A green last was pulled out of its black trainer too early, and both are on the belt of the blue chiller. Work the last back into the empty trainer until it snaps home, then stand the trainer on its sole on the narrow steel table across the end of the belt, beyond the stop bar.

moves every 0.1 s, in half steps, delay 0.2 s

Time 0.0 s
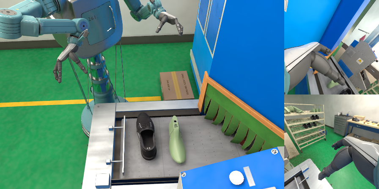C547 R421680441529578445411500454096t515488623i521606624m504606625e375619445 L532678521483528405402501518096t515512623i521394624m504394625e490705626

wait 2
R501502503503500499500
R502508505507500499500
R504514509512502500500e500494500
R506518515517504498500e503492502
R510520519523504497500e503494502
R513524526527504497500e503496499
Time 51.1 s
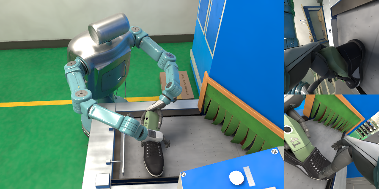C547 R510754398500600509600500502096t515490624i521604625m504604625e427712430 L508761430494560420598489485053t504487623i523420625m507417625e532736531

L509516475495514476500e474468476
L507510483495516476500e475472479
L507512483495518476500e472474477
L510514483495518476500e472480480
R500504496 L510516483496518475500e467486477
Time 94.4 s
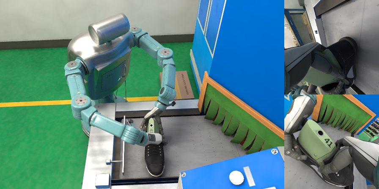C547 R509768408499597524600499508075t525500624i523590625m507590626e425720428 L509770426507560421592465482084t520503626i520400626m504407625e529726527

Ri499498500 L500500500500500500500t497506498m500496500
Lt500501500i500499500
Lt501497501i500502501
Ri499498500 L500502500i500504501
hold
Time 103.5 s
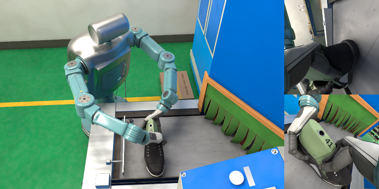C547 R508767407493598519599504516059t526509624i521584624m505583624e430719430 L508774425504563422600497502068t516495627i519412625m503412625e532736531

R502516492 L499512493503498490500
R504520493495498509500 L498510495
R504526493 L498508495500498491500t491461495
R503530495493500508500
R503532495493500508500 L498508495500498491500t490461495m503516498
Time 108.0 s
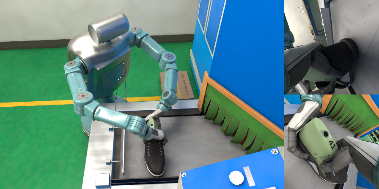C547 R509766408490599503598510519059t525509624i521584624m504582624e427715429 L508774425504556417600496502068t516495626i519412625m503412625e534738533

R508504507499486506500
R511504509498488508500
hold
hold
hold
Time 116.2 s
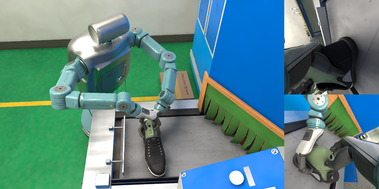C547 R506752422507599486600494505027t515523624i522566626m504565625e407701428 L506774424508554416599488502068t522495627i517412625m504413625e534737533

hold
R508478507500498500500
L498516492
hold
R509480505
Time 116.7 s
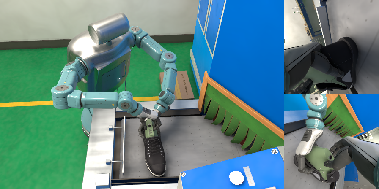C547 R506751422504599487600497505026t515523624i523565625m504564625e408701428 L506775424508554416599489502068t521496627i518412625m504414625e534737533

R508484502501500498500 L498518492
R508486498502500501500 L496518491500500496500
R510488494 L495518493501500494500
R512488491502500501500 L495520493
R512486491
R512486491500500500500
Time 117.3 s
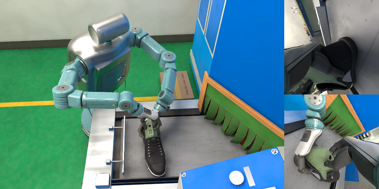C547 R506751422502599488600498505026t516523625i523564625m505564625e410701428 L506775424508554416599488502068t521496627i517412625m503414625e534737533

R510486490500500500500
Ri497473488
R509486492
hold
Rt504547478 L495518493500500496500
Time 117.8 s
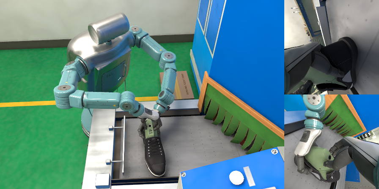C547 R507751421501599489600500506026t516522625i519562625m505563625e411701428 L506775424508554416599488502068t521496627i517412625m503414625e534737533

R503490495500502496500 L496520491495500497500
R497492501503502495500 L497520489488500500500
R495492504 L500520488483500502500
R493492508t504547478 L501520487483500502500
R492492509 L502520485488498500500
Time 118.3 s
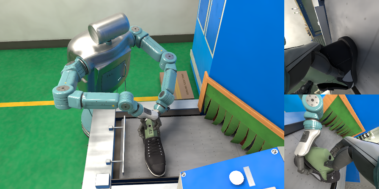C547 R506751422504599490600497505025t514523625i517563625m504563625e409702428 L506775424507548412599490502068t521496627i518412625m504414625e535740535

R493492508t505545479i503472487
R501492510 L502518485497500498500
R507492511
R511492513
R510492515
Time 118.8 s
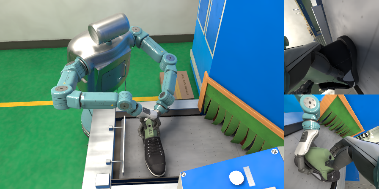C547 R505750422504599489600497504025t513525624i521564625m504565625e408701428 L506775424507544410600491503068t520496627i518412625m504413625e535743536

R510492515t508544479
hold
hold
R504494509501496498500t505535487i498479491m500490495 L501512489t498469499i502522499m500511498
R502496505502498497500t502513498i499493498m500496499 L499508493498500499500t499490501i501508501m500504500e498496496
R498498499502500497500t500499500i501500500m500501500 L499504497500500500500t500501500i500499500m500499500e501494498
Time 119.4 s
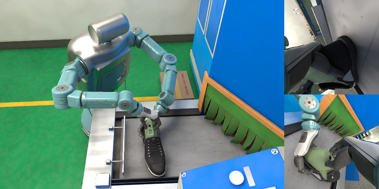C547 R506750422504599489600496504025t512524624i520564625m504564625e408701428 L506775424507544410600491503068t520496627i518412625m504413625e535743536

R498500496502502497500i502501500m500502500 L497500501t500501500m500499500
R498500496t500499499i501502500m500503500 L498500503t500501500i499499500m500499500
Rt500499499i500502500m500503500 Lt500501500i500498500m500498500
Rt500496499i500505500m500505500 L498500503t500501500i500498500m500497500
R499504497t501493500i500511500m500510500 L499500502m500498500
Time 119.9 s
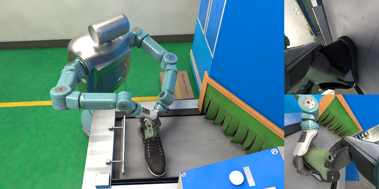C547 R505750422506599490600494503030t513521624i522566625m504567625e407702428 L505775424506544410600491503075t520500626i518409625m504411626e536742536

R500510496502498501500t502490500i500515500m500514500 L500494500499498502500
R502516492504496500500t502487500i500517500m500517500e505504498 L499488497501494503500
R503518490506496501500t501485500i500517500m500518500e510506499 L498484495500494504500
R502518488505498503500t501489500m500512500e508512498 L499482493500494504500t500498500
R501520489503496502500t501494500m500506500 L499482493
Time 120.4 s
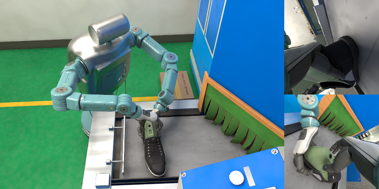C547 R506753420505600493600495505071t514504624i522590626m504590625e408703427 L505772424508544411600494506078t521501626i518408625m504409626e537740536

R501520489503496502500 L499482493499494502500
R503518490505496503500 L501486494500494504500
R504518489505498503500 L501486494500494504500
R504520489505498503500 L499484493498494503500
R503518490503496502500 L498484495498496503500t498503500i501496500m500497500
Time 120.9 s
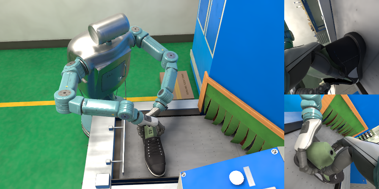C547 R506758418503600497600497508078t515500624i522593626m504593625e410707427 L505768422511544411599497510076t521500626i518408625m504409626e537738536

R503520490505496503500 L501492494501498503500t496505499i502494500m500493500
R502518488506496501500 L502498492t496505499
R504518481508498502500 L500500491t497503499m500495499
R504518477508498502500t500501501 L499500493
R505518475510498503500 L502502492t499501500m500499500
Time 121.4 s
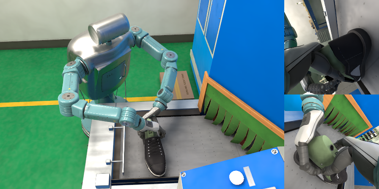C547 R507763414501600503599499511078t515500624i522593626m504593625e414712426 L506766421512544411599498512088t517505625i520402625m504402625e536737535

R504518477510498503500 L502502492
R505518475510500503500
R506516478510500503500 Lt500499500m500501500
R503512486506500501500
Rt500499500i499499500m500499500 Lt500498500
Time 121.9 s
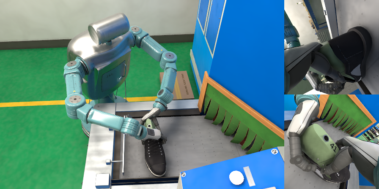C547 R508767409498599512599501512077t515501625i522593626m504593625e421717427 L506766420511544411599499512089t516506625i520402625m504401625e535737534

Rt500506500i499495500m500497500
Rt500513501i499491501m500495500 L502502497
Rt501521500i500487501m500492500 Lt498502500i501503500m500503500
Rt502535497i500479499m500488499 L500502496i501509500m500508500
Rt503544492i499472497m500485498 L499504493i501513500m500512500
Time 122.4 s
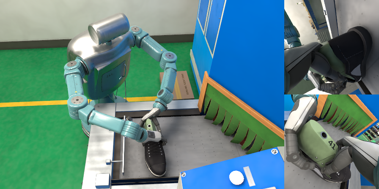C547 R508767408498599513599500512070t515504625i521588626m504590625e422718427 L506766420511544411599498512087t516505625i520403625m504403625e535737534

Rt502543492i499473497m500486498 Lt500501500i501512500m500512500
Li501513500m500512500
Lt500501500i500512500m500512500
Lt500499500i500501500m500501500
Lt501480503i499509499m500501499
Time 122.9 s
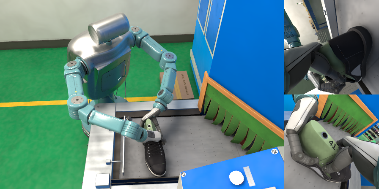C547 R508768408498599513599501512061t515509624i521585625m505585625e422718427 L505766419511544411599499512074t515509624i521420626m504422625e534738533

Lt501460503i499520496m500506498
Lt502450498i499530493m500513497
Lt502463497i499532491m500513497
hold
hold
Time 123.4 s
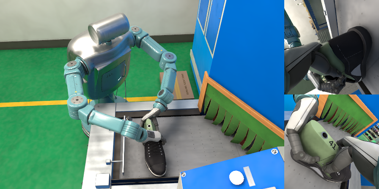C547 R508768408498599513599501512061t515509624i521585625m505585625e421718427 L505766419510544411599499511056t515492627i520420625m504422625e534738533

Rt504540492 L500504491t502465496m501511497
L502506488497496501500
L502508485496496500500
L503510483
L504512481497498498500t502462495i499528493m500510497
L506512478
L506512478496496500500
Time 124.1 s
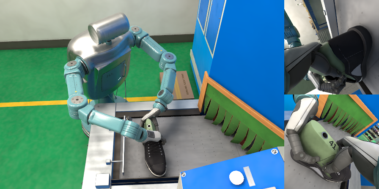C547 R508768408498599512599501512061t515509624i521585625m505585625e421718427 L505766419510543410599498511055t516492627i521421625m504423624e534739533

hold
Rt506540493m499490499
hold
R505498496
R505494496 L504514477494498499500
R504490493 L504514477491498500500
R504486493 L506514478489498499500
